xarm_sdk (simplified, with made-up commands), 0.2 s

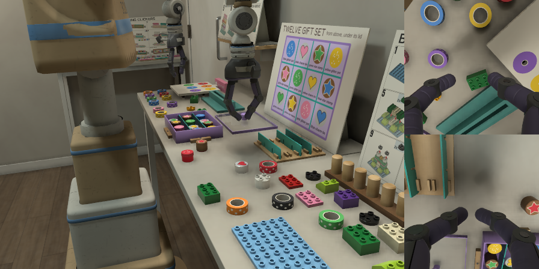R 365 -230 89, 0 0 -100, -100 0 0, 8, tips 0 -13 146, 0 12 147. L 307 328 121, 0 0 -100, 66 75 0, 38, tips 0 27 146, 0 -27 147. Base. Camera 34 -1100 363, 23 92 -33, 96 -26 -5
right.set_servo_cartesian([364.9, -229.6, 89.0, 180.0, 0.3, -89.8])
right.set_gripper_position(53)
right.move_thumb(0.0, -12.6, 145.8)
right.move_index(0.0, 11.9, 146.5)
left.set_servo_cartesian([307.4, 328.0, 121.2, 179.9, 0.2, 138.8])
left.set_gripper_position(256)
left.move_thumb(0.0, 27.5, 145.7)
left.move_index(0.0, -27.1, 146.7)
base.move(0.0, 0.0, 0.0)

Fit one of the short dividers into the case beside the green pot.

right.set_servo_cartesian([395.7, -274.7, 88.8, 180.3, 0.0, -89.8])
right.set_gripper_position(52)
right.move_thumb(0.0, -11.8, 145.7)
right.move_index(0.0, 11.4, 146.4)
left.set_servo_cartesian([307.6, 327.6, 121.2, 179.9, 0.2, 138.7])
left.set_gripper_position(257)
left.move_thumb(0.0, 26.8, 145.7)
left.move_index(0.0, -27.2, 146.6)
base.move(0.0, 0.1, 0.0)
